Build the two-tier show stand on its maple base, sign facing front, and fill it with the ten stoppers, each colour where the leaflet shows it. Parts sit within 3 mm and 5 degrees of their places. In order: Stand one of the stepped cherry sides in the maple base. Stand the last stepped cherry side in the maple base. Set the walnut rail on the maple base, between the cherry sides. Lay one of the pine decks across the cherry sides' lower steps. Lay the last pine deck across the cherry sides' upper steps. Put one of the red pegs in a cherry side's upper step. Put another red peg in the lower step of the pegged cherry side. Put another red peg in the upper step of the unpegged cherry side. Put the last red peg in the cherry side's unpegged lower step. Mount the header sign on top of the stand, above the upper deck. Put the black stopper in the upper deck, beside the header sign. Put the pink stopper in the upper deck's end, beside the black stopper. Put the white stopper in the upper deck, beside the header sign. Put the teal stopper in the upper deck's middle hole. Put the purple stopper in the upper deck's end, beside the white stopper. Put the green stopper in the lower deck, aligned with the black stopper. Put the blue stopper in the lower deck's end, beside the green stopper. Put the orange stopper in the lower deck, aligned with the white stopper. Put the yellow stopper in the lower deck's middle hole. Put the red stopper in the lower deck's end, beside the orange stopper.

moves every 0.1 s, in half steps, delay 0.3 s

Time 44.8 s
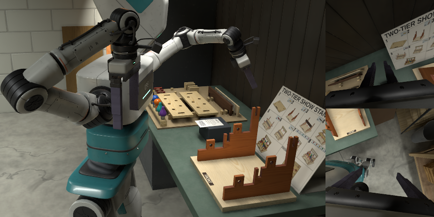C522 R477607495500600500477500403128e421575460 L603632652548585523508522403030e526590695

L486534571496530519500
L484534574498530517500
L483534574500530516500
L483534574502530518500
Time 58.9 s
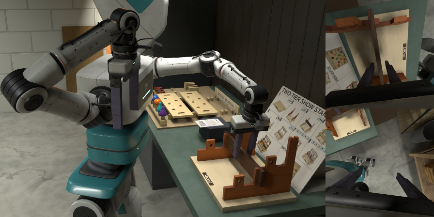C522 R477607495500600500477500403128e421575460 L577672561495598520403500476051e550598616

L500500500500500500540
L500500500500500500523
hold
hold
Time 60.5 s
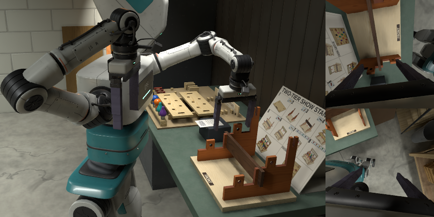C522 R477607495500600500477500403128e421575460 L569652586499599517403503476121e549584648

L483518603498498500500e460524600
L484520605498500500500e452530600
L484520605500500498500e444534595
L486520604499500496500e437538589
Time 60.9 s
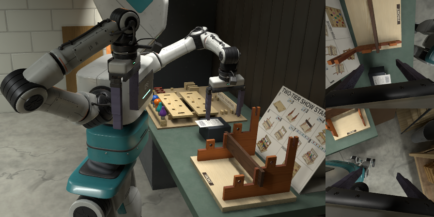C522 R477607495500600500477500403128e421575460 L564652609501599515403505476121e542584671

L487520604
L489518601500500498500
L489518603498500499500
L489518603498500499500
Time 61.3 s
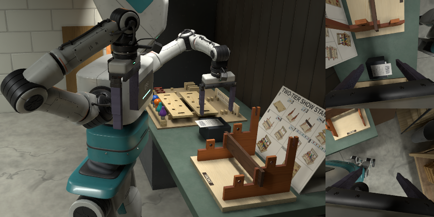C522 R477607495500600500477500403128e421575460 L560656632503599513403506475121e529592693

L489518603499500496500
L491520603
L491520603500498498500
L491518603499498496500
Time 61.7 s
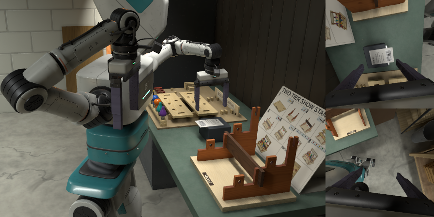C522 R477607495500600500477500403128e421575460 L558660652505599510403507475121e511605709

L492518605499500496500e423550512
L492518605500500498500e435548505
L491518603500500498500
L491518603499500496500
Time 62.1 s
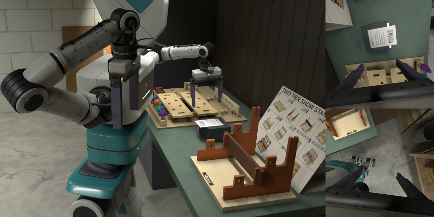C522 R477607495500600500477500403128e421575460 L555665678508599508404510475121e491616716

L491518603499500496500
L492518605499498496500
L489520603499498496500
L489520601499500496500
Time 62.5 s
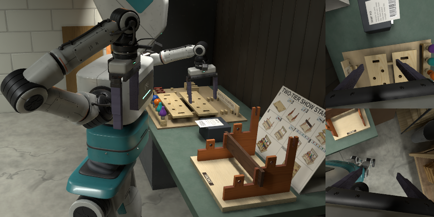C522 R477607495500600500477500403128e421575460 L553669701510599506404511475121e477625716

L493522590499500496500
L494524569
L498520544
L502508518
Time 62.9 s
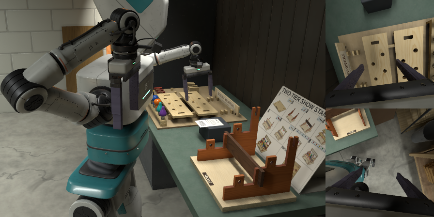C522 R477607495500600500477500403128e421575460 L550674724512599504404513475121e470628715

hold
L502500500
hold
L502512500
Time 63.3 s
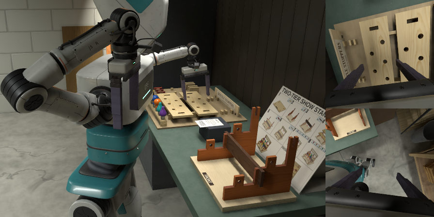C522 R477607495500600500477500403128e421575460 L549678735513599503404513474121e469627715

L504530501
L506544501
L506546501e500510498
L504532501
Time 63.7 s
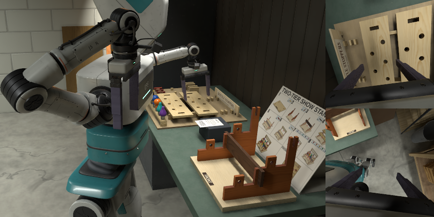C522 R477607495500600500477500403128e421575461 L549679735513599504404514474121e469627715

L502514500500500498500
hold
L500500500
hold
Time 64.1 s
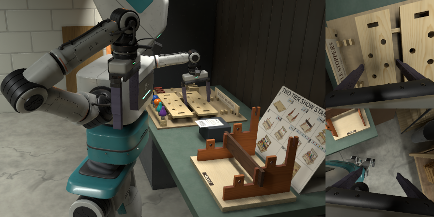C522 R477607495500600500477500403128e421575461 L550687735513599504404514474121e469628715

L500500500500500500460
L500498500500500500460
L500498500500500500460
hold
L500500500500500500460
